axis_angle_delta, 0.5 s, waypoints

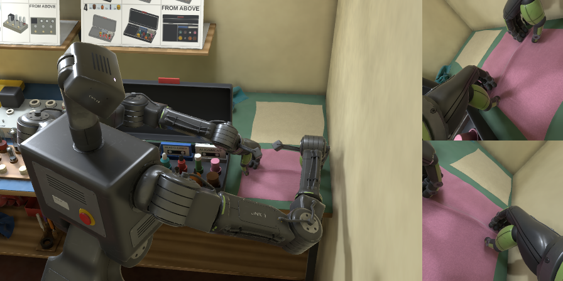R 596 -291 835, 1 0 -100, 94 34 1, 26, tips 15 26 124, 21 67 125, 4 67 125, -12 68 122, -28 69 109. L 520 -129 835, 1 -1 -100, -100 8 -1, 23, tips 15 -28 124, 22 -66 125, 4 -66 125, -13 -67 122, -28 -68 109. Base. Camera -541 -741 1953, 63 45 -63, 56 -83 -4

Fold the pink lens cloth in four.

right position: -0.1 0.0 -0.2; rotation: -0.19 0.98 -0.03 0.1; gripper: 3.0; thumb: 0.0 -0.5 0.1; index: 0.0 0.0 0.0; middle: 0.0 0.0 0.0; ring: 0.0 0.0 0.0; little: 0.0 0.0 0.0
left position: 0.0 0.0 -0.2; rotation: 0.04 -1.00 -0.09 0.6; gripper: 1.5; thumb: 0.0 -0.6 -0.1; index: -0.1 0.2 0.0; middle: 0.0 0.2 0.0; ring: 0.0 0.6 0.0; little: 0.1 0.6 0.0
base: 0.0 0.0 0.0
